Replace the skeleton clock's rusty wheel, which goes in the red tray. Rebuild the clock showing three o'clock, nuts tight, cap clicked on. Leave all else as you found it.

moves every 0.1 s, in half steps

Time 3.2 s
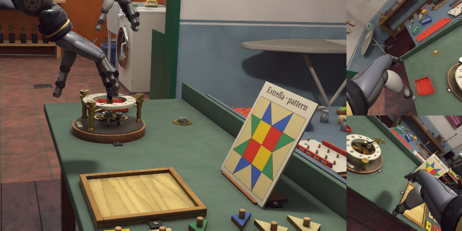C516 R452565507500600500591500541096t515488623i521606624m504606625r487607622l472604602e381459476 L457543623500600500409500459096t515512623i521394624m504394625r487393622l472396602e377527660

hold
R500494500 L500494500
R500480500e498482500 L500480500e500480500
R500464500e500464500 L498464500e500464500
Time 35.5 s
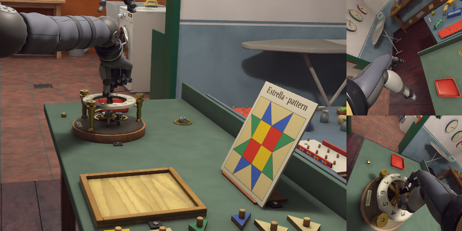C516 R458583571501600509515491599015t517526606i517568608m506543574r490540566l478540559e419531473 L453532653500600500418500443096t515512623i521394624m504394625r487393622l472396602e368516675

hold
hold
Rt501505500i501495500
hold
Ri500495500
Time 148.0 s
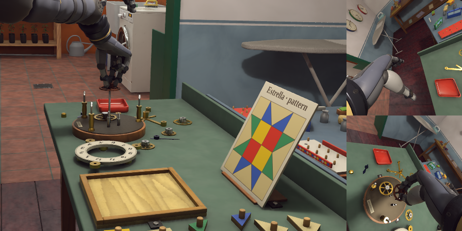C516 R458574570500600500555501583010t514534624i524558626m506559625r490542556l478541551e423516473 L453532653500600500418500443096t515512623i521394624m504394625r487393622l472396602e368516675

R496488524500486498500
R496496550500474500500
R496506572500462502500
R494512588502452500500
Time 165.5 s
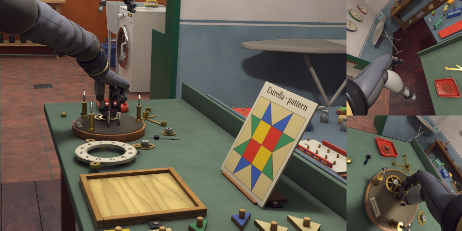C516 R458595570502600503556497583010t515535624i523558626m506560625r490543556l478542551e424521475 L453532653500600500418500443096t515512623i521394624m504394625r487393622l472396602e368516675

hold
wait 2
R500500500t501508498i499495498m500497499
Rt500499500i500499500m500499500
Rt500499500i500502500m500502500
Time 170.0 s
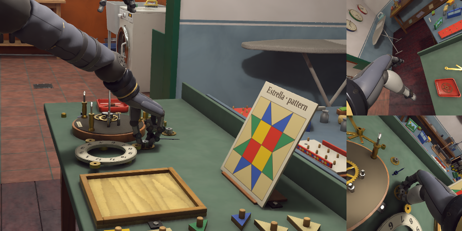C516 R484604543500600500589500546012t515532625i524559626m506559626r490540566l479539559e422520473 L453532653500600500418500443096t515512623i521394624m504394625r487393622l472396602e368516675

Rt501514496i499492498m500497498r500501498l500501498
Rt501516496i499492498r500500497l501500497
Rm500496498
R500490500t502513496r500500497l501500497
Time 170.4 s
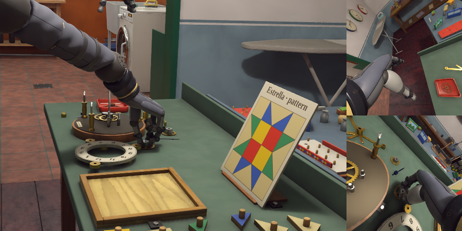C516 R484604543500600500589500546009t514534625i525558626m506560626r490540564l479539557e422520473 L453532653500600500418500443096t515512623i521394624m504394625r487393622l472396602e368516675

R500480500i497492497r500500497
R500470500m499494497l500500498
R500468500r500500497l500500498
R500478500
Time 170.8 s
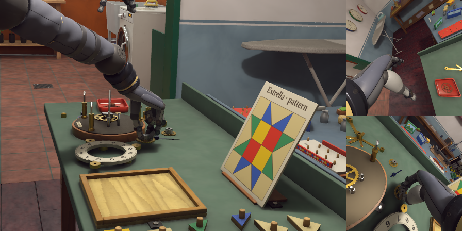C516 R484599543500600500589500546010t514534625i524558626m506559625r490540561l479539554e421518471 L453532653500600500418500443096t515512623i521394624m504394625r487393622l472396602e368516675

Rt503513496m500495498r500501497l500501498
hold
hold
Rr500501498l500501499
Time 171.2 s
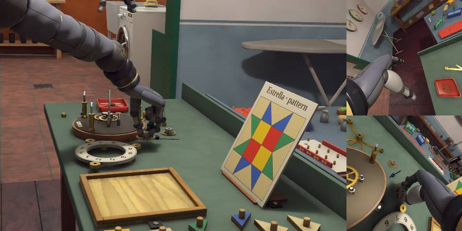C516 R484598543500600500589500546010t515534625i524558626m506559625r490541557l478541552e420518471 L453532653500600500418500443096t515512623i521394624m504394625r487393622l472396602e368516675

hold
hold
R495486506500496500500i499491497r499501499l500501499
R489468513500486500500t503514496
R475446528502468500500i498491497r500502499
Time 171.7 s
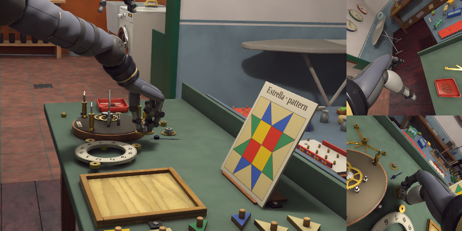C516 R483594545499600500585501553009t515534625i525558626m506559625r490542556l478542551e420517471 L453532653500600500418500443096t515512623i521394624m504394625r487393622l472396602e368516675

R460430545502452502500
R451424554502440502500t502515495i497490497m500494497r500501500
R444428561504432504500t503516494
R444436563504428504500t503517494i498489496m500493497
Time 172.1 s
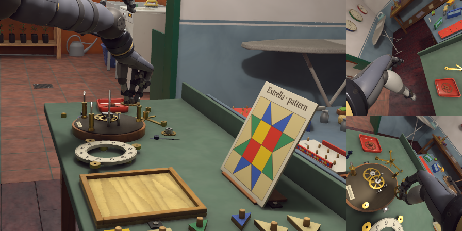C516 R472578557497600501553501585009t515534625i524558627m506559625r490543556l478542551e419514469 L453532653500600500418500443096t515512623i521394624m504394625r487393622l472396602e368516675

R449450560504432502500
R462486543504452502500t502516495e522508520
R480524524502474502500e517506516
R493550509
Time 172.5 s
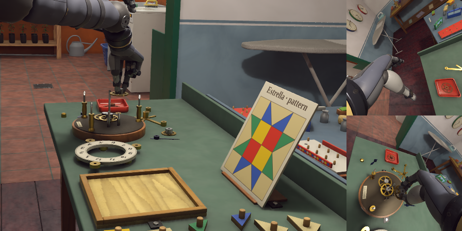C516 R465577565496600502524499597009t514534625i525557626m506559625r490543556l478542551e423515473 L453532653500600500418500443096t515512623i521394624m504394625r487393622l472396602e368516675

R496560502
R498552500500500500500
R500538500
R500520500
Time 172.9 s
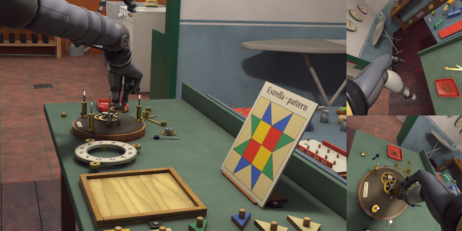C516 R465588565496600502524499597009t514534625i525557626m506559625r490543556l478542551e424518475 L453532653500600500418500443096t515512623i521394624m504394625r487393622l472396602e368516675

hold
hold
Rt504517495
hold
hold
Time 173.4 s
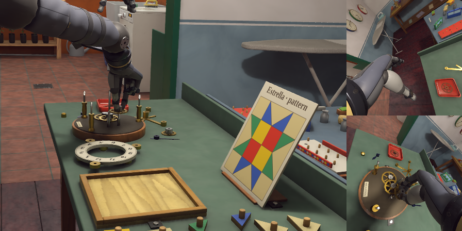C516 R465588565496600502524499597009t515534625i525557626m506559625r490543556l478542551e424518475 L453532653500600500418500443096t515512623i521394624m504394625r487393622l472396602e368516675

hold
R500500500
R502504498502500500500
R502506498
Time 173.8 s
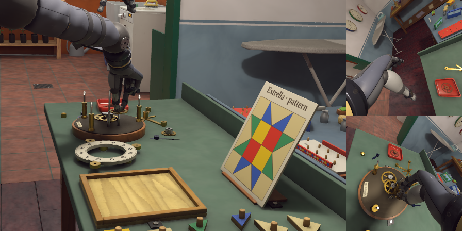C516 R465588565496600502524499597009t515534625i525557626m506559625r490543556l478542551e424518475 L453532653500600500418500443096t515512623i521394624m504394625r487393622l472396602e368516675

R500508500502500500500
R498510500
R498510500
R498508500
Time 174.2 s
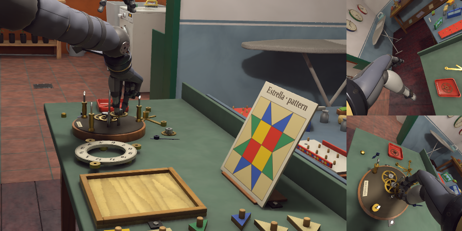C516 R465590565496600503524498597009t515534625i525557626m506559625r490543556l478542551e424519475 L453532653500600500418500443096t515512623i521394624m504394625r487393622l472396602e368516675

R500510500
R500510500
R500508500
R500504500
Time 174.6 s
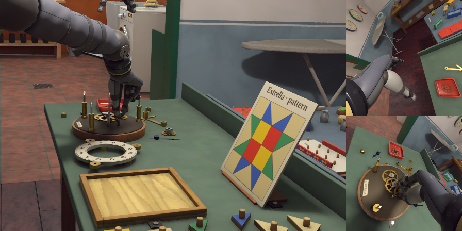C516 R465592565496600503524498597009t515534625i525557626m506559625r490543556l478542551e424520475 L453532653500600500418500443096t515512623i521394624m504394625r487393622l472396602e368516675

R500502500
hold
hold
hold
R498500500t502509498i498495499m500497499
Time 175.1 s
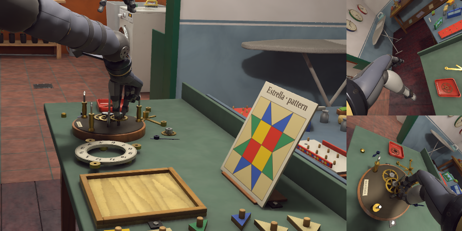C516 R465593565496600503524498597009t515534625i525557626m506559625r490543556l478542551e424520475 L453532653500600500418500443096t515512623i521394624m504394625r487393622l472396602e368516675

Rt499500500i500499500m500499500
Rt500498500i500501500m500502500
R500498500t500497500i500502500m500503500
R500486500t501497499i500504499m500504499
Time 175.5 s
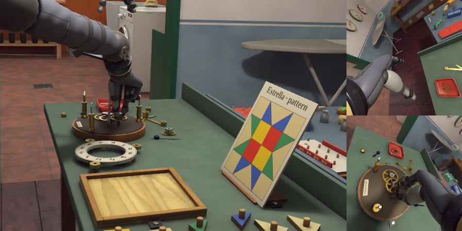C516 R465593565496600503524498597014t515531625i525560627m506561625r490543556l478542551e424520475 L453532653500600500418500443096t515512623i521394624m504394625r487393622l472396602e368516675

R500470500t501494499i501511499m500508499r500499502l500499501
R500448500t500494499i499510499m500507500r500500504l501497503
R500432502i499506500m500504501r500499505l500499504
R500430500r500497505l500499503
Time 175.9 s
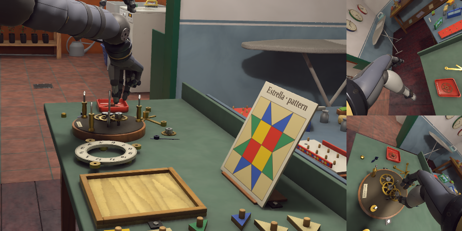C516 R465581565496600503524498597028t515525624i524569626m506568625r490542560l478540554e423517474 L453532653500600500418500443096t515512623i521394624m504394625r487393622l472396602e368516675

R508438501i499499500r500497504l500501504
R535466509498498498500r500499504l501499504
R567496516l501499504
R587522520498496498500r500500502
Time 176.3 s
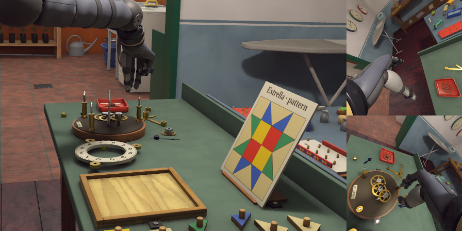C516 R475575567497600502523498597028t515525624i524568626m506568626r490540565l479539559e426518477 L453532653500600500418500443096t515512623i521394624m504394625r487393622l472396602e368516675

R591538520498496498500r500500502e543528558
R587552518498498496500r500500501e545524564
R583558517498498496500e536534565
R569566514498498496500e531536563
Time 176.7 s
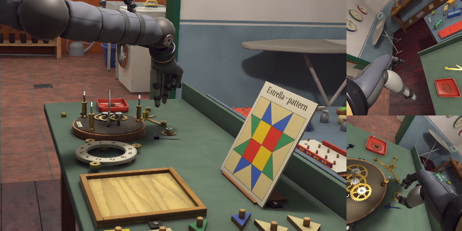C516 R494587571498600501520499598028t515525624i524568626m506568626r490540566l479539559e435525491 L453532653500600500418500443096t515512623i521394624m504394625r487393622l472396602e368516675

R551572511e521536554
R530558505498500498500
R508540501498500498500
R500518498
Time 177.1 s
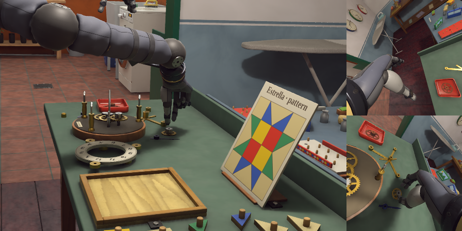C516 R499598572499600500520500598028t515525624i524568626m506568626r490540566l479539559e438531499 L453532653500600500418500443096t515512623i521394624m504394625r487393622l472396602e368516675

hold
hold
hold
hold
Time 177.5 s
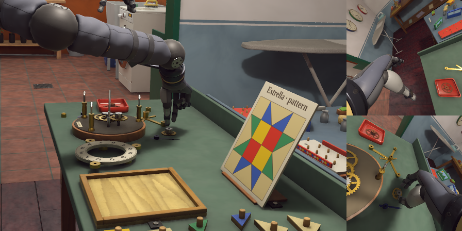C516 R499598572500600500520500598028t515525624i524568626m506568626r490540566l479539559e438531499 L453532653500600500418500443096t515512623i521394624m504394625r487393622l472396602e368516675

hold
hold
R500514500
R500528500
R500530500
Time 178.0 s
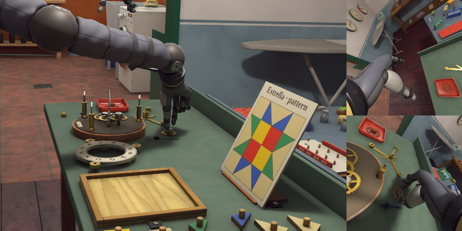C516 R499601572500600500520500598028t515525624i524568626m506568626r490540566l479539559e438532500 L453532653500600500418500443096t515512623i521394624m504394625r487393622l472396602e368516675

R500522500
R500514500
hold
hold
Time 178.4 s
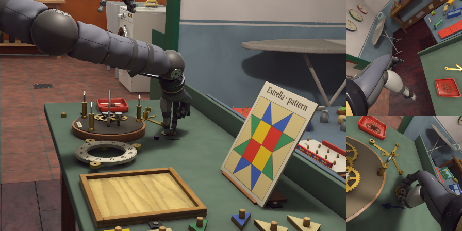C516 R499605572500600500520500598028t515525624i524568626m506568626r490540566l479539559e438534501 L453532653500600500418500443096t515512623i521394624m504394625r487393622l472396602e368516675

Rt500503501i500495500m500495500
Rt500504501i500494500m500494500
Rt500505500i500494500m500494500
Rt500506500i500494500m500494500
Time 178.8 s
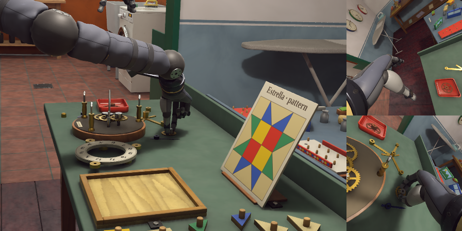C516 R499604572500600500520500598018t515529625i524562626m506562626r490540566l479539559e438534501 L453532653500600500418500443096t515512623i521394624m504394625r487393622l472396602e368516675

Rt500506500i500494500m500494500
Rt500505500i500494500m500494500
Rt500500499m500499499
Rt500508498i499497499m500497498
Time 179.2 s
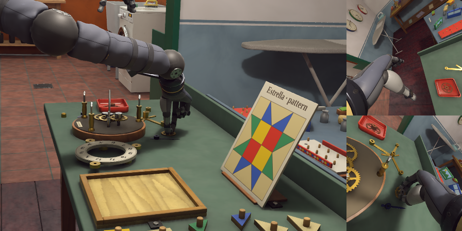C516 R499604572500600500520500598013t515530625i524558626m507559626r490540566l479539559e438534501 L453532653500600500418500443096t515512623i521394624m504394625r487393622l472396602e368516675

Rt501514496i499496498m499495497r500500497l500501498
Rt502516495i499495497m499494497l501500497
R498498500t502512497i499495498r500500497
R498488500t501510497r500500497l501501498
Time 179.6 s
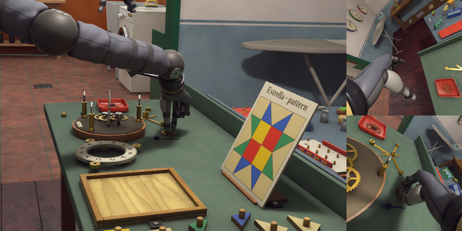C516 R499604572500600500520500598011t515533624i524558626m506559625r490540563l479539557e438534501 L453532653500600500418500443096t515512623i521394624m504394625r487393622l472396602e368516675

R500478500r500500497l501500498
R500472500l500500498
R500470500t501511497r500500497l500500498
R500480500
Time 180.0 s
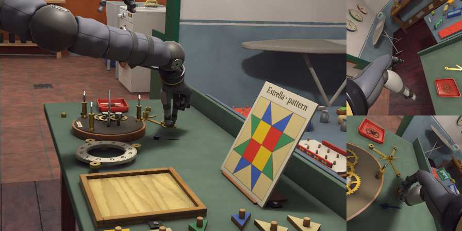C516 R499598572500600500520500598011t515533624i524558626m506559625r490540560l479540554e438532499 L453532653500600500418500443096t515512623i521394624m504394625r487393622l472396602e368516675

Ri499494498r500501497l500501498
Rl500501498
Rt501512497
Rt501512496r500501499l500501499
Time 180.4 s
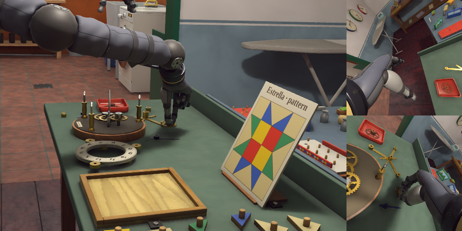C516 R499598572500600500520500598011t515533625i524558626m506559625r490541557l478541552e438531499 L453532653500600500418500443096t515512623i521394624m504394625r487393622l472396602e368516675

Rm500494498l500501499
Rt502513496i499493498
Rr499501499
Ri498493497m500493497
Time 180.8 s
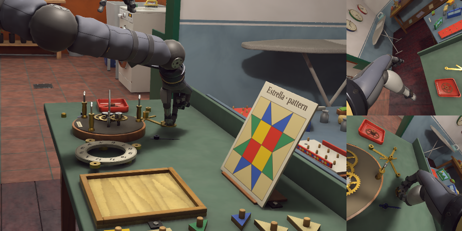C516 R499598572500600500520500598010t515533624i524558626m506559626r490542556l478542551e438531499 L453532653500600500418500443096t515512623i521394624m504394625r487393622l472396602e368516675

hold
R498496500500498500500
R492486499500496500500t502513496r500501499
R484474497500490500500
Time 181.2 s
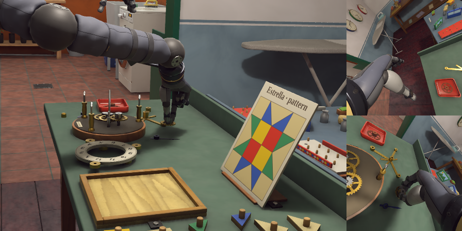C516 R498596572500600500518500598010t515533624i524558625m506558625r490542556l478542551e438531498 L453532653500600500418500443096t515512623i521394624m504394625r487393622l472396602e368516675

R463458489502476500500t502514496i499492498m500493497
R441446483502464500500
R426442479502454500500e484470458
R416442476502448502500
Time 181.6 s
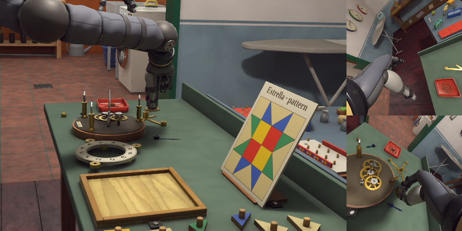C516 R485585568500600501489499599010t515533624i524558626m506558625r490543556l478542551e435526491 L453532653500600500418500443096t515512623i521394624m504394625r487393622l472396602e368516675

R412444476500446502500
R410448476500444500500
R412454476502444502500
R416464476502448502500
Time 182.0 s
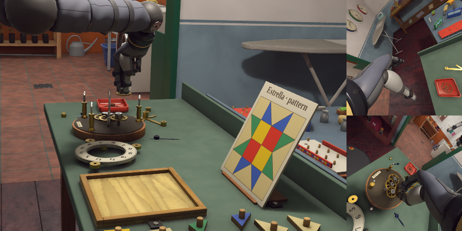C516 R466575563500600502450498587010t515533624i524558626m506558625r490543556l478542551e431522484 L453532653500600500418500443096t515512623i521394624m504394625r487393622l472396602e368516675

R437490482502460502500
R463518489500476502500
R482542496500490502500
R494552499500496502500
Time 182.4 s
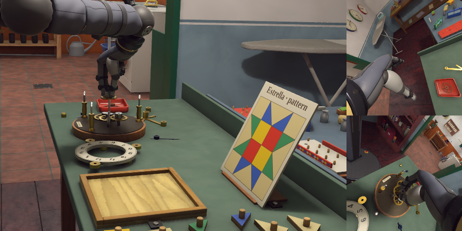C516 R458580561499600502437498578010t515533624i524558626m506558625r490543556l478542551e429522482 L453532653500600500418500443096t515512623i521394624m504394625r487393622l472396602e368516675

R500548500
R500536500
R500518500
hold
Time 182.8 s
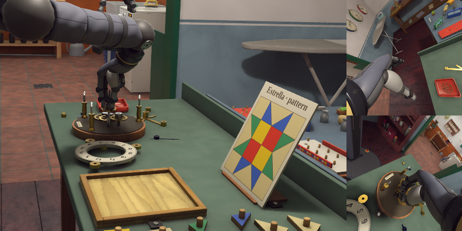C516 R459586561498600502437497578010t515533624i524558626m506558625r490543556l478542551e430524483 L453532653500600500418500443096t515512623i521394624m504394625r487393622l472396602e368516675

hold
Rt503514496i498492497
hold
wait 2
R500502500
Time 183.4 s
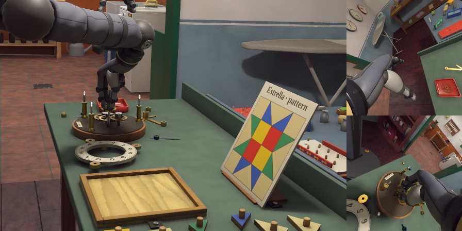C516 R459586561499600502437497578010t515533624i524557626m506558625r490543556l478542551e430524483 L453532653500600500418500443096t515512623i521394624m504394625r487393622l472396602e368516675

R500504500502500500500
R500508500
R502508500
R500510500
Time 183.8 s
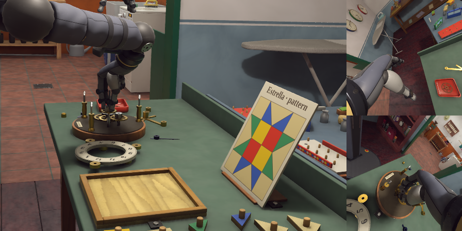C516 R459587561498600503437497578010t515533624i524557626m506558625r490543556l478542551e430525483 L453532653500600500418500443096t515512623i521394624m504394625r487393622l472396602e368516675

R500510500e504494502
R500510500e502498502
R500508500e500500500
R498510500
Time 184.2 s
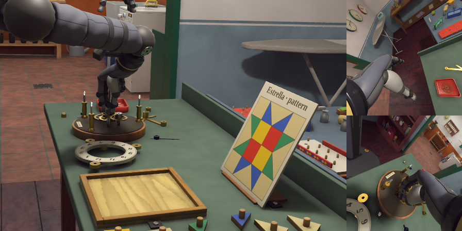C516 R459590561498600503437497578010t515533624i524557626m506558625r490543556l478542551e430524483 L453532653500600500418500443096t515512623i521394624m504394625r487393622l472396602e368516675

R500508500
R500506500
hold
hold
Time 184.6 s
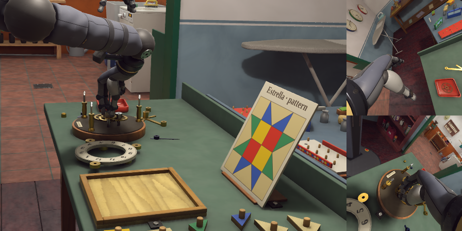C516 R459591561498600503437497578010t515533624i524557626m506558625r490543556l478542551e430525483 L453532653500600500418500443096t515512623i521394624m504394625r487393622l472396602e368516675

hold
Rt502507498i499496498m500497499
R500502500t500499500i500499500m500499500
Rt500498500i500502500m500502500
R498498500t500497500i500503500m500503500
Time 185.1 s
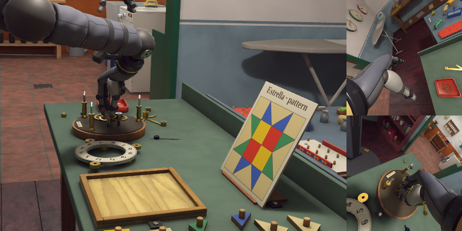C516 R459591561498600503437497578013t515531625i525558626m506559626r490543556l478542551e430525484 L453532653500600500418500443096t515512623i521394624m504394625r487393622l472396602e368516675

R500486500t500497500i500504500m500504500
R500470500t500493500i500509500m500508500r500499502l500499501
R500448500t500495500r500497503l500500503
R500434500t500497500i499505500r500498506l500499503
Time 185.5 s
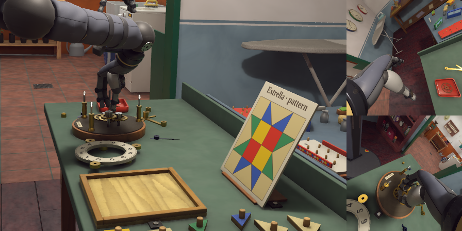C516 R459585561498600503437497578026t515526625i524566626m506567626r490541557l478541552e430523482 L453532653500600500418500443096t515512623i521394624m504394625r487393622l472396602e368516675

R502432504500506502500r500499504l501498506
R505444512500514502500r500500503
R519470538500538502500r500500502l500500503
R531496563498566502500r500500502l500500502
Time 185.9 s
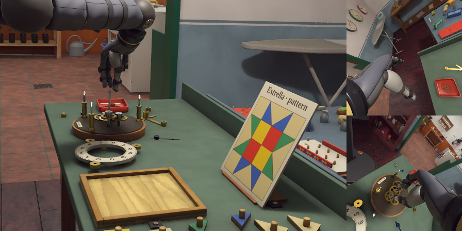C516 R461573564498600503449496586028t515525625i524568626m506568626r490540562l478539558e430521482 L453532653500600500418500443096t515512623i521394624m504394625r487393622l472396602e368516675

R537516576496582502500r500500502
R541530582496588500500r500500502
R539536580498584498500r500500502l501500501e519508530
R536534573500578498500r500500502
